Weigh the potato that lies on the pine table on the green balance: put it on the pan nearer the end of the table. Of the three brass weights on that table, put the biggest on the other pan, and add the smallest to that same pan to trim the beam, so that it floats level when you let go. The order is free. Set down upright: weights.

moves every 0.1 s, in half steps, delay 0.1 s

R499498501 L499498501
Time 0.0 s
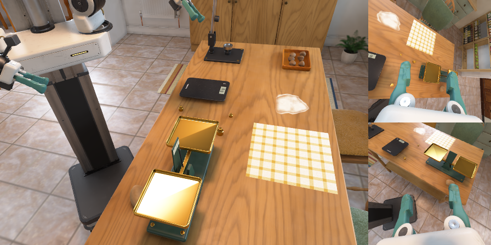C541 R400591400576564514540472412072e335496433 L509575463556567450471460413072e418493494

L492506491501504499500
L481520476503510497500
L471536456505518493500
L461552438508524490500
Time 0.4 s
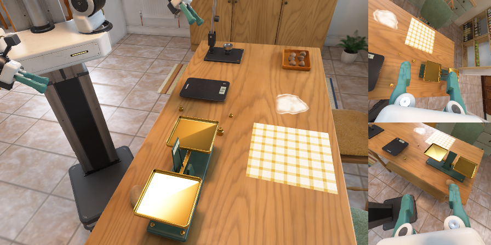C541 R400591400575564514540472412072e335495433 L507578460554567449466462414072e418493493

L454562428510528491500
L450564424510530491500
L449564422509532489500
L449564425509532489500
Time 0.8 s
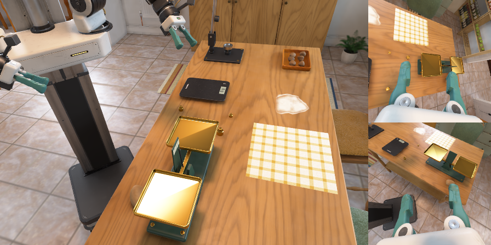C541 R400591400575564514540473412072e335495433 L497592444547567443446471421072e426494489

L449564425509530489500
L450564424509530489500
L450564424509530489500
L450564424509532489500
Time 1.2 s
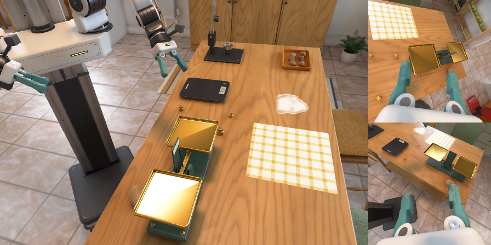C541 R400591400575564514540473412072e335495433 L487606428539568438427481434072e436499480

L449564425509532489500
L449564425509530489500e505548410
L449564425509530489500e481552398
L449564422509532489500e467558398
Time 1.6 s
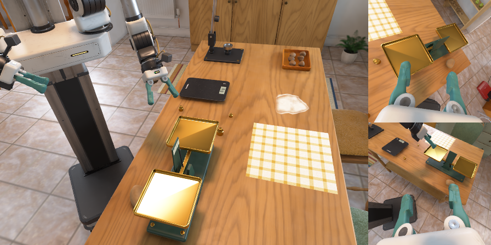C541 R400591400575564514540472412072e335495433 L477621411530570435413492451072e442508464

L450562424509530489500e455560406
L450562427509530489500e445564412
L450564427509530489500e436570420
L452564425509530489500e429576430
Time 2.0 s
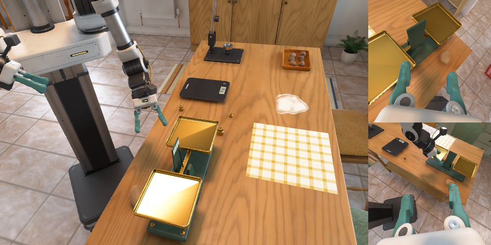C541 R400591400575564514540473412072e335495433 L466635395520573434404501472072e433522443

L453562427509530489500e429578443
L453562430509530489500e444578456
L461562441508522490500
L471560456505514493500
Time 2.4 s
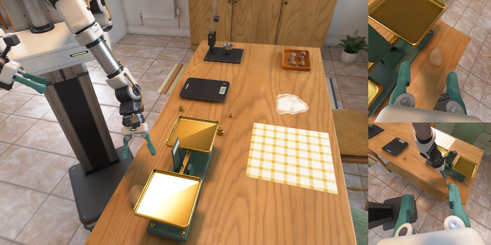C541 R400591400575564514540473412072e335495433 L457649379512576436401510494072e420538430

L483550475503508497500
L492538488
L497524497
hold
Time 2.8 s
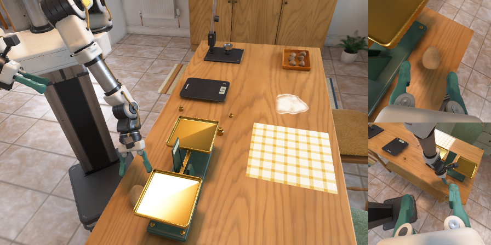C541 R400591400575564514540473412072e335495433 L453660374510578438401512499072e418549427

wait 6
L500498503
hold
hold
L500500500
L498512489
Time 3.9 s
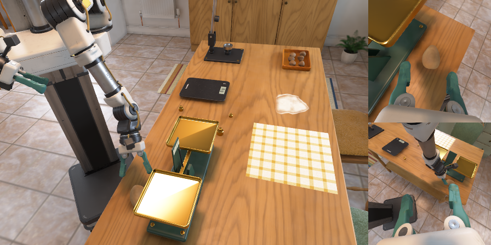C541 R400591400576564514540473412072e335495433 L453660374510577437401512499072e418551427

L497528476
L497538467
L500540467
L503534470
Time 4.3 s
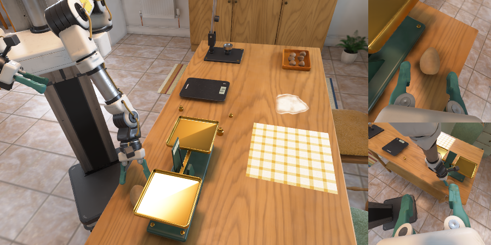C541 R400591400575564514540473412072e335495433 L453666369510578438401512499072e419557426

L503528476
L504520483
L502514490
L500506494
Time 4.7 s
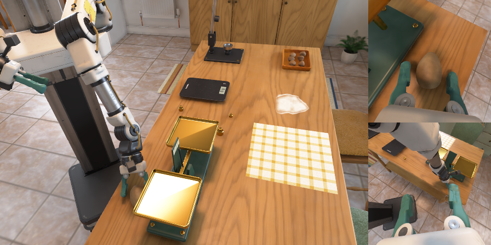C541 R400591400575564514540473412072e335495433 L454673363510578438401512499072e422566427

hold
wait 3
L499498501500500500460
L499498501500500500460
L500498503499500499460
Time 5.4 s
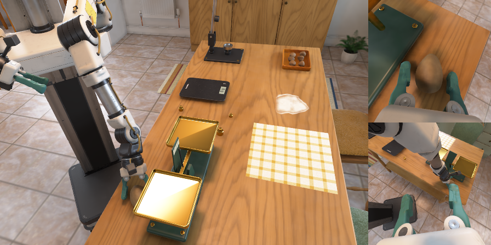C541 R400591400576564514540473412072e335495433 L454674362510577438401512499072e422567427

hold
hold
L499498501500500500460
L499498501500500500490
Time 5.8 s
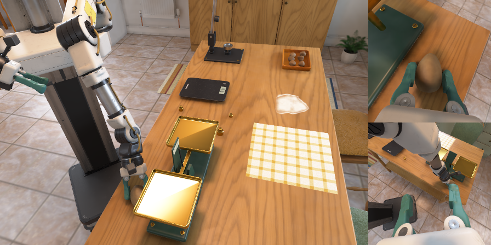C541 R400591400576564514540473412072e335495433 L454674363510577437401513499050e421567427

L499498501499500501490
L501498501499500501490
hold
hold
hold
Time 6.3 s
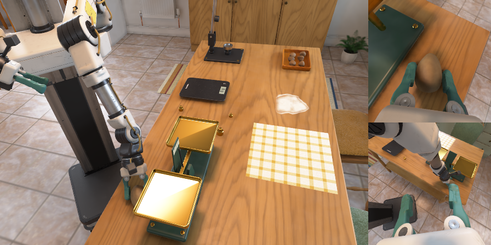C541 R400591400576564514540473412072e335495433 L454674362510577437401512499050e422568427

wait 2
L496486514
L495470524
Re499500499 L495448534e492440497
L495432539
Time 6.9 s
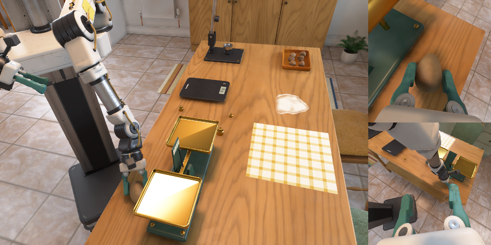C541 R400591400576564514540473412072e335495433 L453670366510577437401512499050e420564427

L500414533500492500500
L509402519501484501500
L521402497503478500500
L537408475501474499500
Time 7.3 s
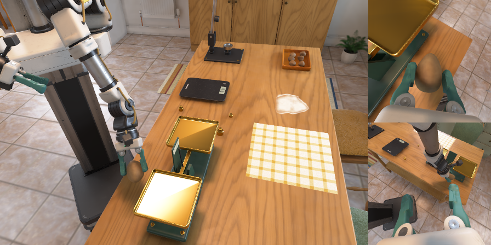C541 R400591400576564514540473412072e335495433 L454652371515577438401512491050e417546428

L553426455500474500500
L568446441500474500500
L576464435499474499500
L577476433499474499500
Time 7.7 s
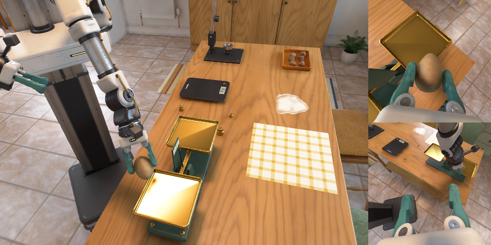C541 R400591400576564514540473412072e335495433 L468638359528578444405512470050e426538431

L570486437497476500500
L561496448497480500500
L543510467497488500500
L524518481
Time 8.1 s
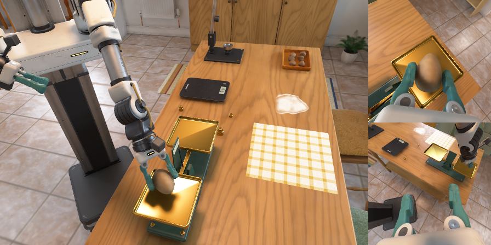C541 R400591400575564514540473412072e335495433 L481637348535578448410512457050e437547432

L507514493
L499504499
hold
hold
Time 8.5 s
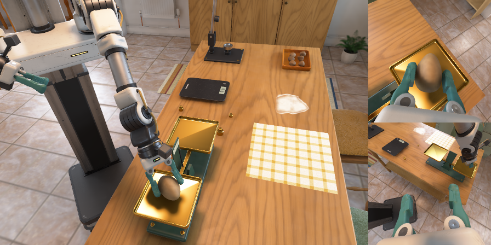C541 R400591400575564514540473412072e335495433 L483640346536577447411512457050e439554433

hold
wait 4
L497496503
hold
hold
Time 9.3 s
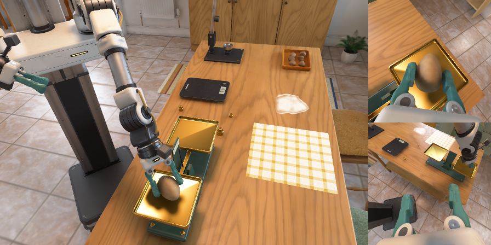C541 R400591400575564514540473412072e335495433 L483640346536577447411512457050e439554432

hold
L497514503
L497530503
L500534503
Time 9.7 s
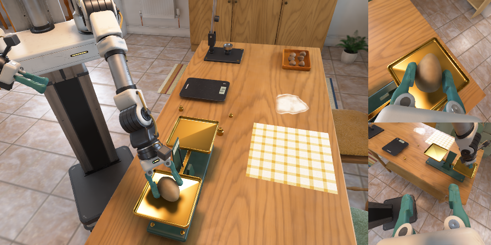C541 R400591400575564514540473412072e335495433 L482642346536577447411512457050e439555432

L500530503
L498524504
L497516503
L497506503
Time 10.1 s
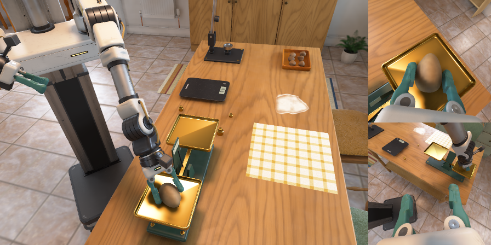C541 R400591400575564514540473412072e335495433 L482649346536577447411512457050e439563432

L500500503
L500498503
hold
L497498503500500500522
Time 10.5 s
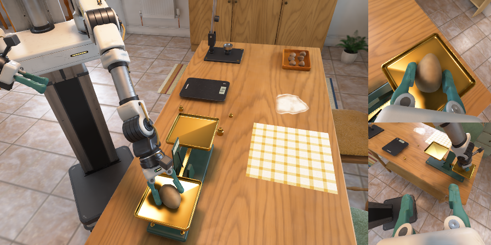C541 R400591400575564514540473412072e335495433 L483650346536577447411512457050e439563432

hold
hold
hold
hold
hold
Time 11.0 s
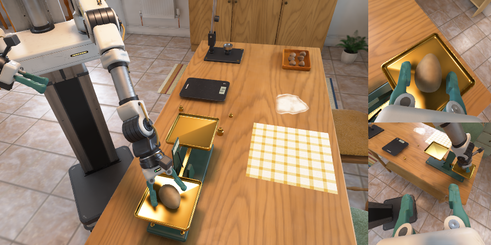C541 R400591400575564514540473412072e335495433 L482649346536577447411512457072e439563432

hold
hold
L500480503
L500458503
L500436503
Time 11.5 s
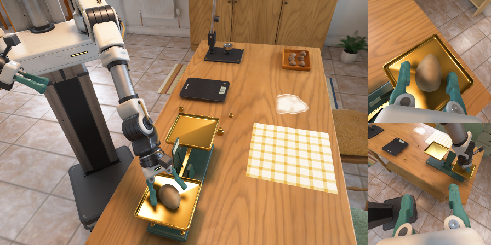C541 R400591400575564514540473412072e335495433 L483647346536577447411512457072e439562432

L498424504e496436504
L501408510501492501500
L507406520500484503500
L521430551500480503500
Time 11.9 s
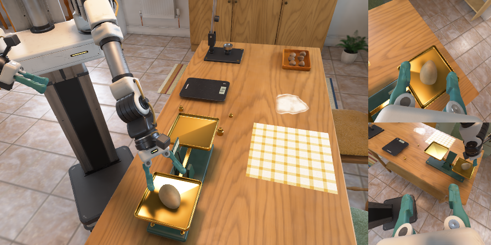C541 R400591400576564514540473412072e335495433 L483630347537577448412511453072e438547433

L537460583500478503500
L544484597500478503500
L546494602500480506500
L546498602500480506500
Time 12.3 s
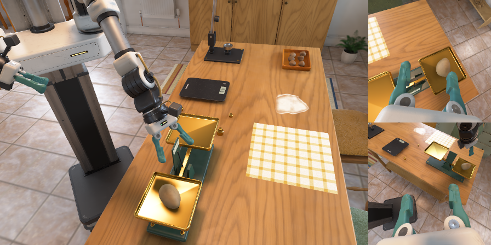C541 R400591400576564514540473412072e335495433 L491622364543577454420509441072e435532437

L546500602500480503500
L544500603500480503500
L546500604500478503500
L547500603500478503500
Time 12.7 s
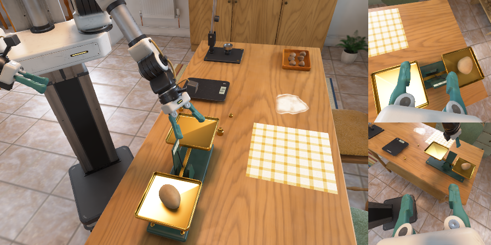C541 R400591400576564514540473412072e335495433 L502622388548578460431506428072e436524442

L546500602500480503500
L544500603501480504500
L543498601501480504500
L543500601500480503500
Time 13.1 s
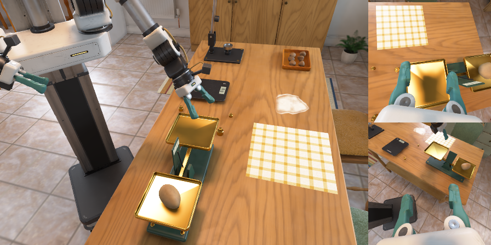C541 R400591400575564514540473412072e335495433 L510622406550580466440504420072e439521446

L543502599500480503500
L542514597498480504500e540502529
L539530591498480504500e541516519
L529558571500480503500e536542492
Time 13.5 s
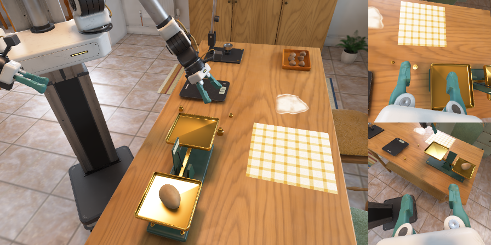C541 R400591400576564514540473412072e335495433 L520625427553581473453502412072e446520452

L519580545500480503500e527566470
R497500500 L507592520499480501500e518582457
L498592507499482501500
L496580501500488500500
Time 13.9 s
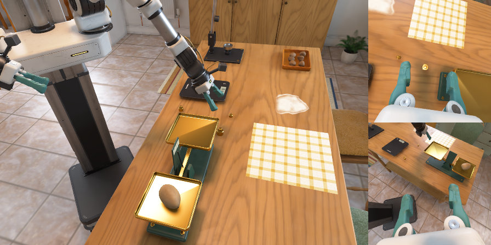C541 R400591400575564514540473412072e335495433 L524643435554582481466500406072e453532448

L496568501500494500500
L497550500
L496534498
L496518498
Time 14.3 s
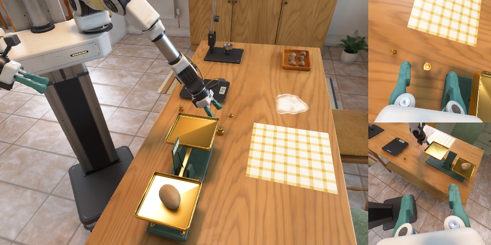C541 R400591400575564514540473412072e335495433 L523657436554582483470500405072e454546443

hold
hold
hold
hold
L503518500500500500478
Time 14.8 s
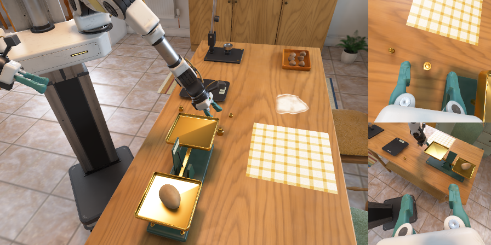C541 R400591400575564514540473412072e335495433 L523658435555582483470500405072e454549442

L509540498
L510550496
L510550496
L507546496
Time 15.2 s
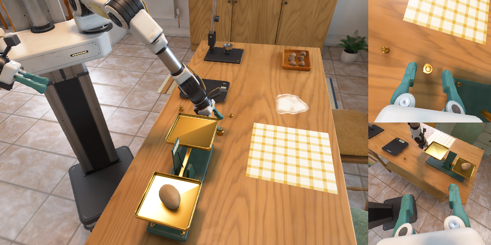C541 R400591400575564514540473412072e335495433 L525667435554582483470500405050e455556442

L506538497
L503526500
L501518501
L500510500
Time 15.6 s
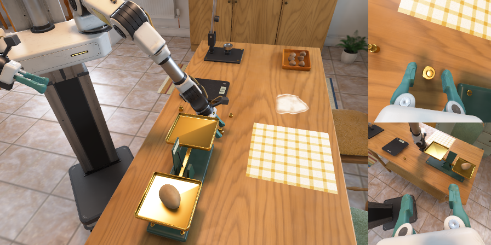C541 R400591400575564514540473412072e335495433 L527675434554582483470500405050e456565444

hold
hold
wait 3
L499496501500500500460
L499496501500500500460
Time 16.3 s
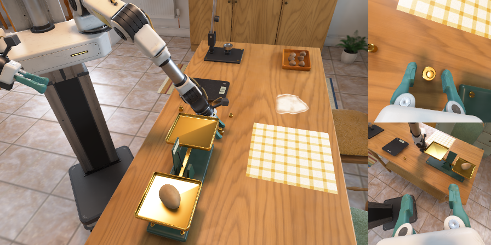C541 R400591400575564514540473412072e335495433 L527676434555582483470500405050e456567444

L499498501500500500460
hold
L499498501500500500460
L497498500500500500475
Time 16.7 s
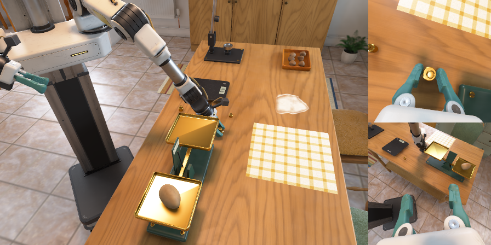C541 R400591400575564514540473412072e335495433 L527676434554582483470500405025e456567444

hold
hold
hold
L496480501
L493460504
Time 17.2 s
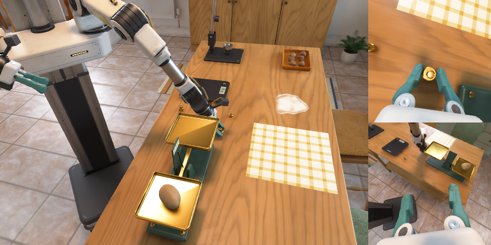C541 R400591400575564514540473412072e335495433 L527676434554582483470500405024e456567444

L487440504
L484424503e492424497
L483408499500504500500e489410502
L483400493500506500500e488406511
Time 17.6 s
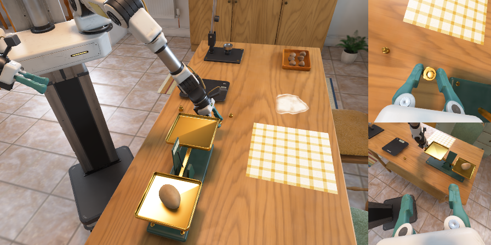C541 R400591400575564514540473412072e335495433 L524662434555582483470500405024e455555442

L484396485500510500500e486402521
L480400475500512500500e483408526
L471414456500512500500
L462432437500512500500
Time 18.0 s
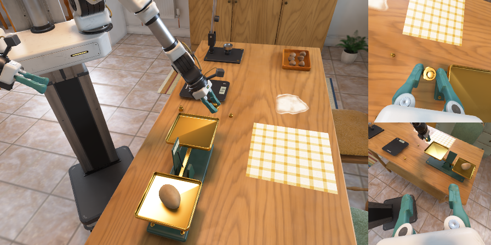C541 R400591400575564514540473412072e335495433 L521641430554582478463500407024e451535445

L453456421500514500500
L448476415500514500500
L450492421500512500500
L457504431500508500500
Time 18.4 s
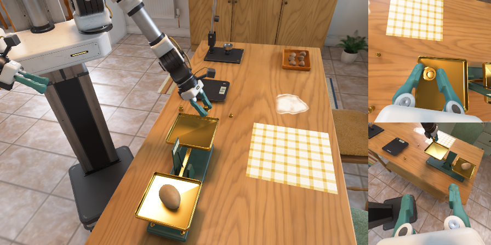C541 R400591400575564514540473412072e335495433 L511633413551582473454500411024e442527444

L468516453500506500500
L482522474
L492514491
L497504500
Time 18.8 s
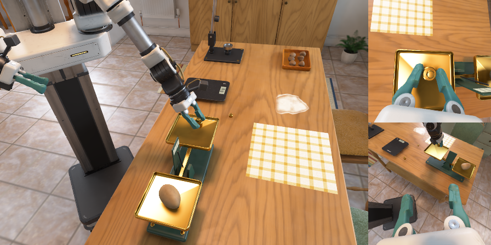C541 R400591400575564514540473412072e335495433 L505637404550582472451500413024e437531439

hold
hold
hold
L499510501
L499522501
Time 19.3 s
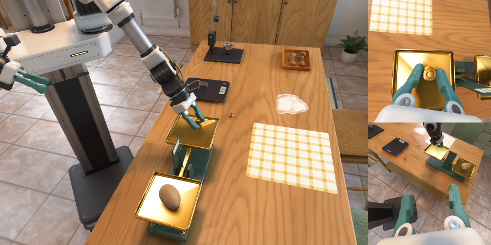C541 R400591400575564514540473412072e335495433 L505638404550582472451500413024e437532438

L499526501
L499522501
L497518503
L497512503
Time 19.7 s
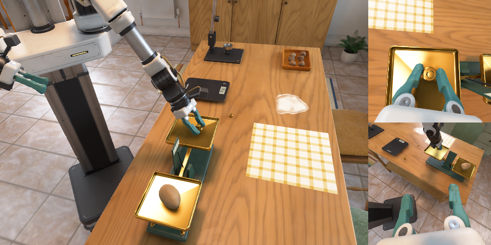C541 R400591400575564514540473412072e335495433 L505643404550582472451500413024e437536436

L499506501
hold
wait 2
L499498501500500500525
hold
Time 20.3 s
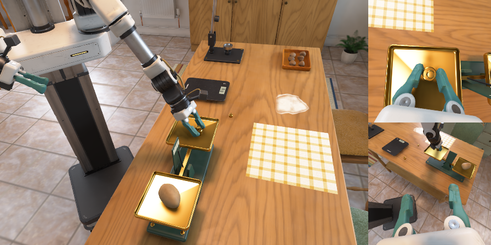C541 R400591400575564514540473412072e335495433 L505645404550582472451500413024e437538435

hold
hold
hold
hold
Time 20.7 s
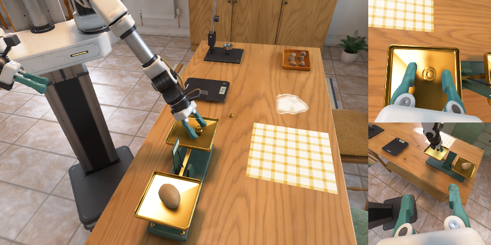C541 R400591400575564514540473412072e335495433 L505645404550582472451500413049e437538435

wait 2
L500480503
L501458507
L509442519
L519440536500498500500
